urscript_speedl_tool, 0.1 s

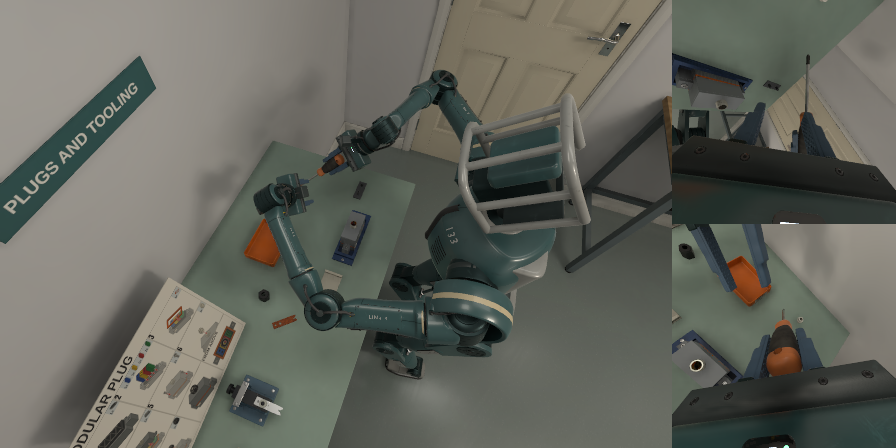R -3 849 707, -70 71 -1, -47 -45 76, 33. L -74 873 624, 38 70 61, -24 -56 79, 50. Base. Camera 1096, 1 86 51, 100 -2 0

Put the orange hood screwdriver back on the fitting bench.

speedl(in_tool([0.000, 0.000, 0.000, 0.00, 0.00, 0.00]), a=5) # right
rq_move(255) # right
speedl(in_tool([-0.049, 0.095, 0.047, -0.12, -0.43, -0.53]), a=5) # left
rq_move(138) # left
set_base([0.000, 0.000, 0.00])
